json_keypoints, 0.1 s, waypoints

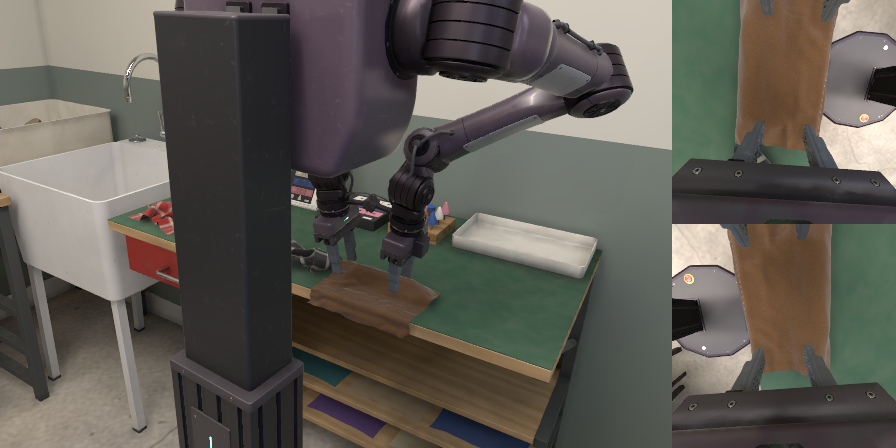R 316 -31 884, 14 12 -98, 99 3 15, 48. L 311 104 883, 16 -11 -98, -99 -5 -15, 48. Base. Camera -565 -488 1404, 76 53 -38, 58 -81 2
{"right": {"points": [298.7, -45.2, 1001.6, 282.0, -32.2, 878.7, 349.6, -29.9, 888.7]}, "left": {"points": [291.9, 117.2, 1000.2, 277.2, 102.1, 877.3, 344.6, 105.8, 887.8]}, "base": [0.0, 0.0, 0.000]}

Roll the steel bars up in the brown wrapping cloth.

{"right": {"points": [342.2, -44.5, 1004.9, 309.5, -24.4, 885.1, 384.8, -21.1, 888.9]}, "left": {"points": [334.3, 117.9, 1004.7, 304.0, 94.2, 884.8, 380.0, 98.9, 888.9]}, "base": [-0.5, -0.9, 0.000]}
